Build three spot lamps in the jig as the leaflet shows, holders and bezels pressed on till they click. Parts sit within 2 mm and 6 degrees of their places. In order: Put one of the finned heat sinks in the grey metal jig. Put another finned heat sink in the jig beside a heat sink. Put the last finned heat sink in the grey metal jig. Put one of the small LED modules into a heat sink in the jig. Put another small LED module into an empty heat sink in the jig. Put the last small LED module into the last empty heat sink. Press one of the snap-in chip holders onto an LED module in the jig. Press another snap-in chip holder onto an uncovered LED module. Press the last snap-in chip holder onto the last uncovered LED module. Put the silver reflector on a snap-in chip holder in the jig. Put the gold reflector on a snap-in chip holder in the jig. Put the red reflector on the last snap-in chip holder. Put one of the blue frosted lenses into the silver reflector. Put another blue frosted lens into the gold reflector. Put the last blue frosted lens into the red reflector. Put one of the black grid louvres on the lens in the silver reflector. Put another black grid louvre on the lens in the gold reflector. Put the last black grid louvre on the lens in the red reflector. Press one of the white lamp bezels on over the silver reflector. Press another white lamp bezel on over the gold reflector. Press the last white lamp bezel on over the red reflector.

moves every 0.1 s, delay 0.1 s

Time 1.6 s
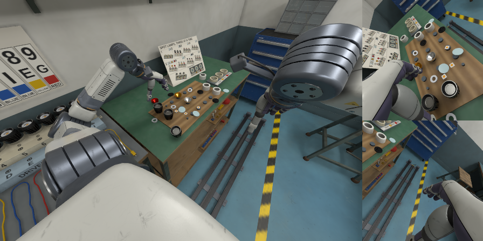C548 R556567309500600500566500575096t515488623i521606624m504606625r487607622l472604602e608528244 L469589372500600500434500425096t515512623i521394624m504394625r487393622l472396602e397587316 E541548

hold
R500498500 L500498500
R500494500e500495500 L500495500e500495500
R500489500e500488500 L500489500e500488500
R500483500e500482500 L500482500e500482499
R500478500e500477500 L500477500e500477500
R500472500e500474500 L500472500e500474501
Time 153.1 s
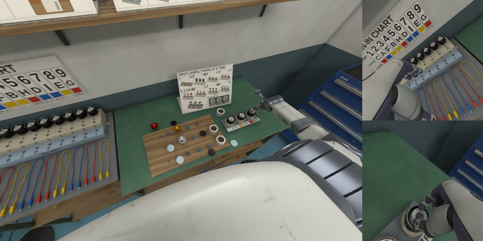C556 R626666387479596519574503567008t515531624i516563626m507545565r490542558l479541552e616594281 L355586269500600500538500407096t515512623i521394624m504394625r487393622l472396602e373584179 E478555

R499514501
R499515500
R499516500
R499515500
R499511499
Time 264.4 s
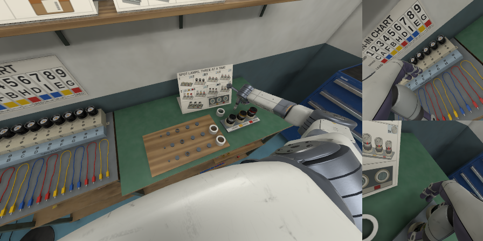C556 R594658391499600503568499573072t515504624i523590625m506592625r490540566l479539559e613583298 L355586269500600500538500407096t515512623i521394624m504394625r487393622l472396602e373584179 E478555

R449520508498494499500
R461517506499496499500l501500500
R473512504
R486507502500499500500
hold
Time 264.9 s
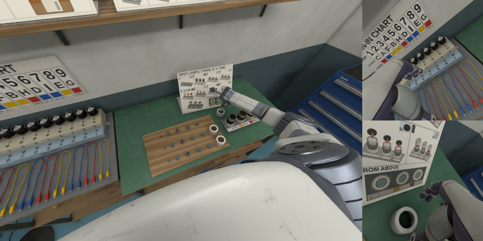C556 R574666394500600500562500578073t515503624i523590625m506591625r490540566l479539560e600595305 L355586269500600500538500407096t515512623i521394624m504394625r487393622l472396602e374584179 E478555

hold
hold
R500507500
R499515500
R499523499
R500526500
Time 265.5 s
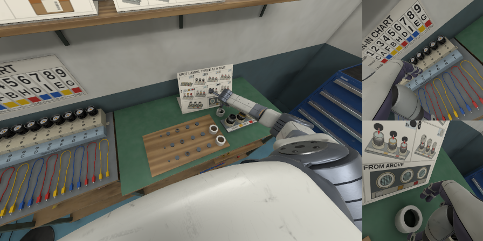C556 R573669394500600500562500578073t515503624i523590625m506591625r490540566l479539560e599596305 L355586269500600500538500407096t515512623i521394624m504394625r487393622l472396602e373584179 E478555

R500524500
R500519500
R500510500
R500504500500500500500
hold
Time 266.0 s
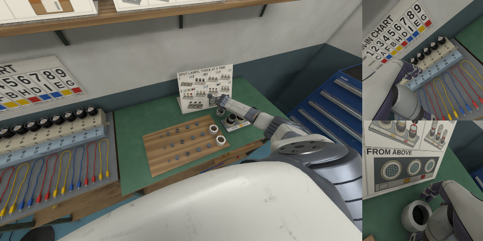C556 R573678394500600500562500578073t515503624i523590625m506591625r490540566l479539560e595601305 L355586269500600500538500407096t515512623i521394624m504394625r487393622l472396602e373584179 E478555

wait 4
R500499500
hold
hold
hold
Rt500507500i500494500m500495500
hold
Rt500506500i500494500m500495500
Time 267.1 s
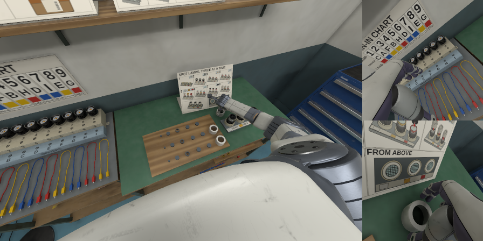C556 R573678394500600500562500578066t515506624i523587625m506589625r490540566l479539560e595601305 L355586269500600500538500407096t515512623i521394624m504394625r487393622l472396602e373584179 E478555

Rt499506500i500495500m500495500
Rt499505500i500495500m500495500
Rt500505500i500495500m500495500
Rt500499500i501500500m500495500
Rt501509500i500496500m500497500r500500499
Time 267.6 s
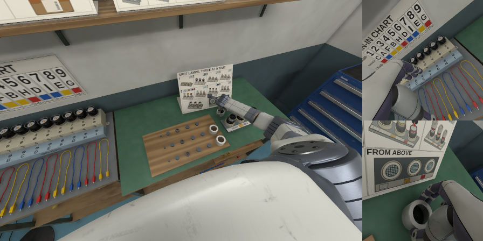C556 R573678394500600500562500578056t515511624i524581625m506581625r490540566l479539560e595601305 L355586269500600500538500407096t515512623i521394624m504394625r487393622l472396602e373584179 E478555

Rt502528496i499487499m500489498r500500497l500500498
Rt504545487i498479496m500481494
Rt504548484i498476495m500478493r500500497l501500497
Rt505548483i497473494m500475492r500500497
Rr500500497l501501498
Rr500500497l500500498
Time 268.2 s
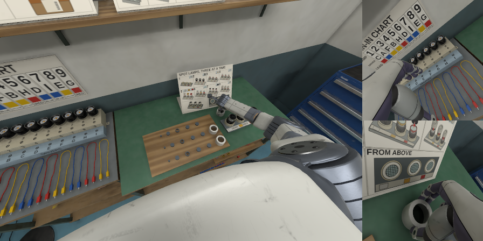C556 R573678394500600500562500578051t515514625i524581625m506581625r490540562l479539556e595601305 L355586269500600500538500407096t515512623i521394624m504394625r487393622l472396602e373584179 E478555

Rr500500497l500500498
hold
Rr500501497l500501498
hold
hold
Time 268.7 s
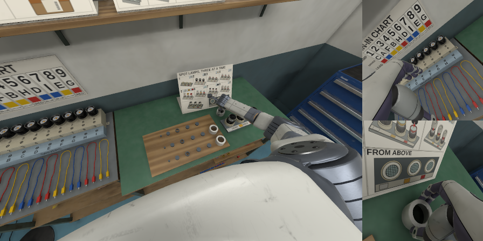C556 R573678394500600500562500578051t515514625i524581625m506581625r490541558l478540553e595601305 L355586269500600500538500407096t515512623i521394624m504394625r487393622l472396602e373584179 E478555

R500498501r500501499l500501498
R500495501
R500491501
R501488499r500501499e507492501
R502483497
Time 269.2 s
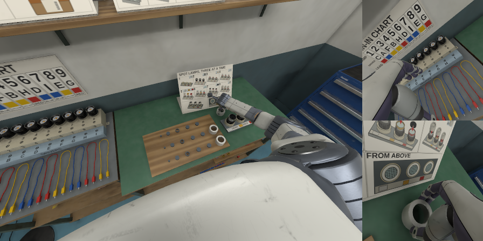C556 R573676394500600500562500578051t515514625i524581625m506581625r490542557l478541551e595600305 L355586269500600500538500407096t515512623i521394624m504394625r487393622l472396602e373584179 E478555

R503477493
R506466487
R509457481
R512453475
R515456469
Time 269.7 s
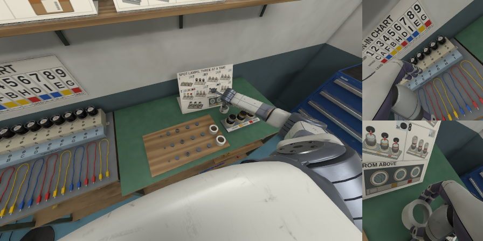C556 R576659388500600501562500578051t515514625i524581625m506581625r490542556l478541551e608590301 L355586269500600500538500407096t515512623i521394624m504394625r487393622l472396602e374584179 E478555

R518469463
R520483460e532456481
R517496465
R512501474
R506503486
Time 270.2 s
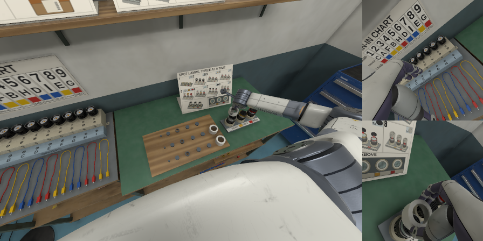C556 R584651373500600501562500578051t515514625i524581625m506581625r490542556l478541551e620574294 L355586269500600500538500407096t515512623i521394624m504394625r487393622l472396602e373584179 E478555

hold
hold
R500500500
hold
R500504499
R498511499
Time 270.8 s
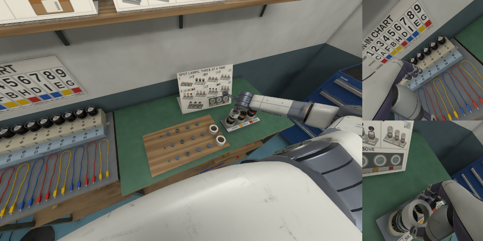C556 R585651370500600500562500578051t515514625i524581625m506581625r490542556l478541551e621571293 L355586269500600500538500407096t515512623i521394624m504394625r487393622l472396602e373584179 E478555

R498519498
R498522499
R499522500
R500519500
R500517500
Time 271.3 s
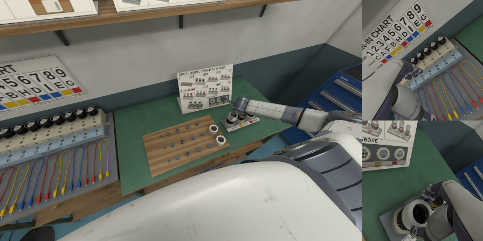C556 R584660370500600500562500578051t515514625i524581625m506581625r490542556l478541551e620576293 L355586269500600500538500407096t515512623i521394624m504394625r487393622l472396602e373584179 E478555

R500515500
R500514500
R500516499
R500518499
R500518499
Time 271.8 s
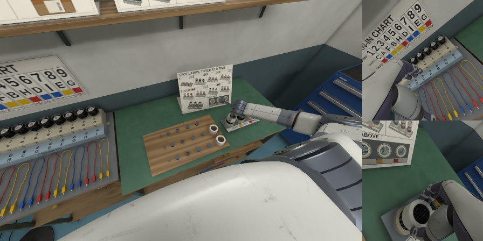C555 R585664371500600501562499578051t514514625i524580625m506580625r490542556l478541551e619580294 L355587269500600500538500407096t515512623i521394624m504394625r487393622l472396602e374584180 E478555

R500514499
R500509499
R500504499
R499500499
R499498499
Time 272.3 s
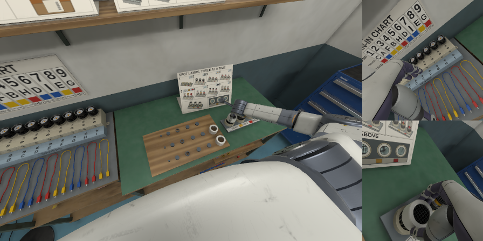C556 R585664370500600501562500578051t514513624i524580625m506580624r490542556l478541551e618580293 L355586269500600500538500407096t515512623i521394624m504394625r487393622l472396602e374584179 E478555

hold
hold
hold
hold
R500499500t503538490i498481497m500482496r500501500
R500498500t501514498i499493499m500494499r500501500
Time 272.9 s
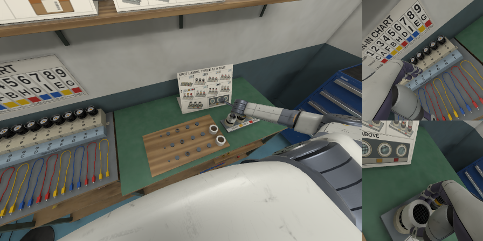C556 R584663370500600500562500578051t515513625i524580625m506580625r490542556l478541551e618580292 L355586269500600500538500407096t515512623i521394624m504394625r487393622l472396602e373584179 E478555

Rt500499500i500501500m500501500r500499500
Rt500497500i500503500m500503500r500499500
R500499500t500496500i500505500m500504500
Rt500488499i500513500m500513500r500499504l500499503
Rt501491499i500508500m500509500
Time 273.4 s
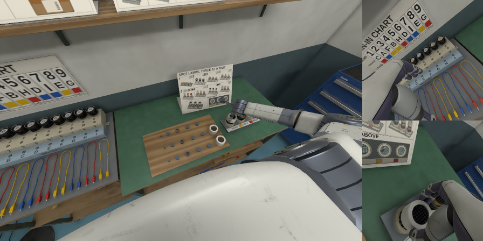C556 R584663370500600500562500578061t515509625i524585625m506584625r490542556l478541551e619579293 L355586269500600500538500407096t515512623i521394624m504394625r487393622l472396602e374584179 E478555

Rt500496500i500502500m500502500r500499507l501498506
Rt500502500i500497500l501499503
R500495500t500501500i500499500m500499500r500500504
R499487500l500500502
R495480498i500501500r500500502
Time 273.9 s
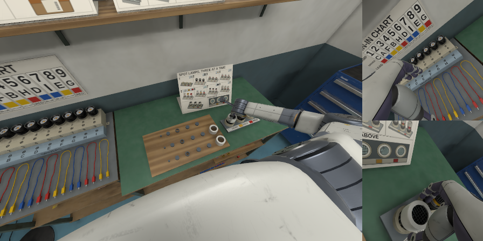C556 R584662370500600500562500578072t515503624i524590625m506590625r490541564l479539556e619579293 L355586269500600500538500407096t515512623i521394624m504394625r487393622l472396602e373584179 E478555

R489479494
R478483489l500500502
R466490483
R456500479e490519505
R452509477e484530505
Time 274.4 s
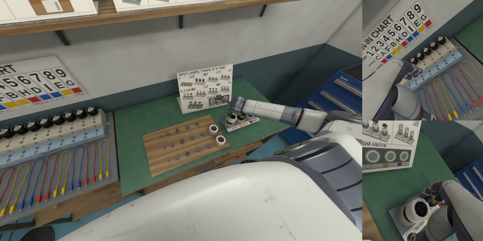C556 R573654364500600500562500578073t515502624i524591625m506590625r490540566l478539560e618579294 L355586269500600500538500407096t515512623i521394624m504394625r487393622l472396602e373584179 E478555

R454516479e481534504
R460521481
R469521485
R477518489
R486511493
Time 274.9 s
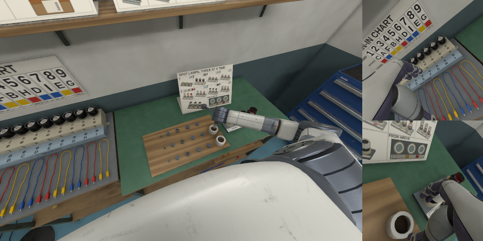C556 R556662356500600500562500578073t515502624i524591625m506590625r490540566l478539560e611592295 L355586269500600500538500407096t515512623i521394624m504394625r487393622l472396602e374584179 E478555

R494505497
hold
hold
hold
R500507500
R500515500
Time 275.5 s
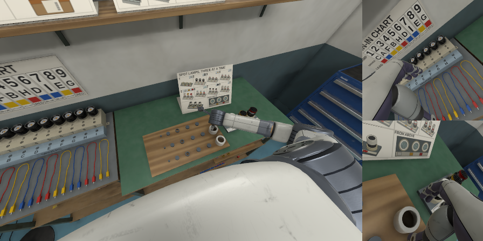C556 R553665355500600500562500578073t515502624i524591625m506590625r490540566l478539560e608596294 L355586269500600500538500407096t515512623i521394624m504394625r487393622l472396602e374584179 E478555

R500523499
R500526499
R500524499
R500518500
R499510500
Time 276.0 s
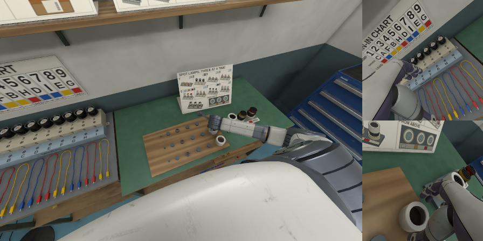C556 R553675354500600500562500578073t515502624i524591625m506590625r490540566l478539560e606600293 L355586269500600500538500407096t515512623i521394624m504394625r487393622l472396602e374584179 E478555

hold
R500501500
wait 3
Rt500507500i500495500m500495500
hold
Rt500506500i500495500m500495500
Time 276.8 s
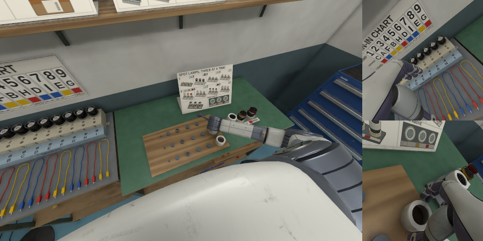C556 R553677354500600500562500578070t515504624i524590625m506589625r490540566l478539560e605601293 L355586269500600500538500407096t515512623i521394624m504394625r487393622l472396602e374584179 E478555

Rt500506500i500495500m500495500
Rt500506500i500495500m500495500
Ri500495500m500495500
Rt500500501i500499500m501500500
Rt501518498i499492499m500493498r500500499l501500499
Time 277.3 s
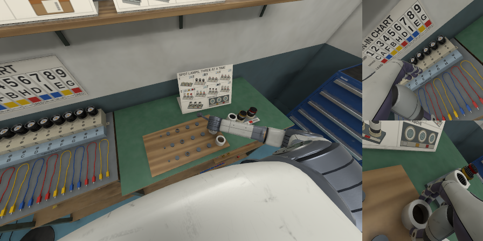C556 R553677354500600500562500578055t515511624i524582625m506582625r490540566l478539560e605601293 L355586269500600500538500407096t515512623i521394624m504394625r487393622l472396602e374584179 E478555

Rt503537492i498483498m500484496r500500497l501500497
Rt505548483i498476495m499477493
Rt505546484r500500497l501500497
Rt505547483i498473495m499475493r500500497l501500498
Rl500500498
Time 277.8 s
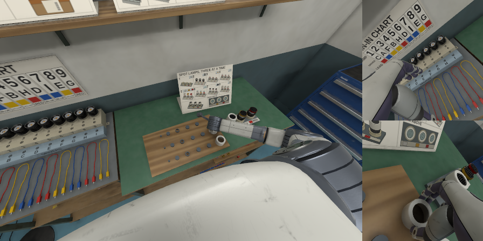C556 R553677354500600500562500578051t515515624i524582625m506581625r491540562l479539556e605601293 L355586269500600500538500407096t515512623i521394624m504394625r487393622l472396602e374584179 E478555

Rr499500497l500500498
hold
Rr500501497l500501498
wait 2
R500497500r499501498l500501499
R500495500
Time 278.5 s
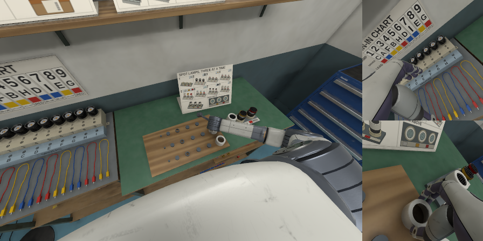C556 R553676354500600500562500578051t515515625i524581625m505580625r490541558l479540552e605601293 L355586269500600500538500407096t515512623i521394624m504394625r487393622l472396602e374584179 E478555

R500491500
R500489501i497473494r500502499l500501499
R504485502
R509481504
R517474508e516476504
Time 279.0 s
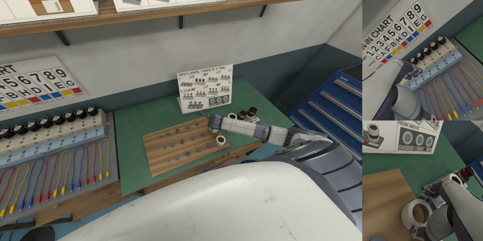C556 R554671355500600500562500578051t515515625i524581625m505580625r490543556l478542551e606599293 L355586269500600500538500407096t515512623i521394624m504394625r487393622l472396602e374584179 E478555

R525468511
R531462514
R534461515
R536465517
R539473518
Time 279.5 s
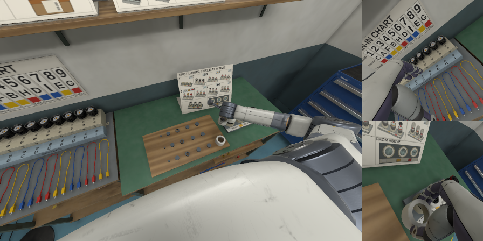C556 R567655361500600500562500578051t515515625i524581625m505580625r490543556l478542551e615585294 L355586269500600500538500407096t515512623i521394624m504394625r487393622l472396602e374584179 E478555

R544485520500499500500
R548494522
R552499523
R552499523
R548501521
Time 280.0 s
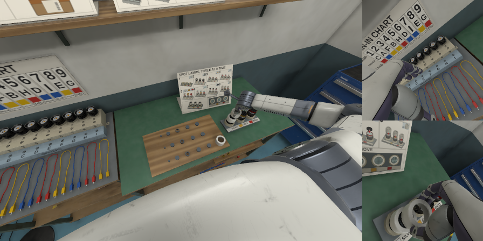C556 R589650371500600500562500579051t515515625i524581625m505580625r490543556l478542551e622569292 L355586269500600500538500407096t515512623i521394624m504394625r487393622l472396602e374584179 E478555

R542502519
R532503514
R522503510
R512503505
hold
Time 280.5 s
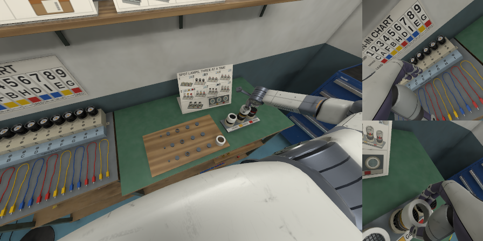C556 R605651378500600500562500579051t515515625i524581625m505580625r490543556l478542551e624564292 L355586269500600500538500407096t515512623i521394624m504394625r487393622l472396602e374584179 E478555

Rt504547482
hold
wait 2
R499507499
R498515498501500500500
R499522498
